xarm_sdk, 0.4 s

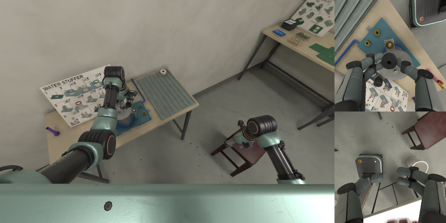R 351 -348 970, 1 1 -100, 7 -100 0, 26, tips 0 -22 130, 12 21 131, -12 21 131. L 590 233 999, 0 0 -100, -96 27 0, 24, tips 0 20 145, 12 -22 146, -12 -20 146. Base. Head 0 57. Camera 123 -2 1654, 54 0 -84, 0 -100 0
right.set_servo_cartesian([350.8, -347.6, 969.6, -179.7, -0.4, 4.2])
right.set_gripper_position(175)
right.move_thumb(0.0, -22.1, 129.6)
right.move_index(11.5, 21.0, 130.9)
right.move_middle(-11.5, 21.0, 131.0)
left.set_servo_cartesian([590.1, 233.3, 998.9, 179.9, -0.1, -105.4])
left.set_gripper_position(159)
left.move_thumb(0.0, 19.7, 144.7)
left.move_index(11.5, -21.9, 146.0)
left.move_middle(-11.5, -19.9, 146.1)
base.move(0.0, 0.0, 0.0)
head.move(0.0, 57.4)

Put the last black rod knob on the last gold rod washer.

right.set_servo_cartesian([350.6, -347.1, 969.8, -179.8, -0.5, 4.2])
right.set_gripper_position(176)
right.move_thumb(0.0, -22.7, 130.3)
right.move_index(11.5, 21.1, 130.8)
right.move_middle(-11.5, 21.2, 131.1)
left.set_servo_cartesian([590.9, 231.3, 984.4, 180.1, -0.2, -105.4])
left.set_gripper_position(60)
left.move_thumb(0.0, 5.3, 139.3)
left.move_index(11.5, -10.1, 142.1)
left.move_middle(-11.5, -8.6, 142.5)
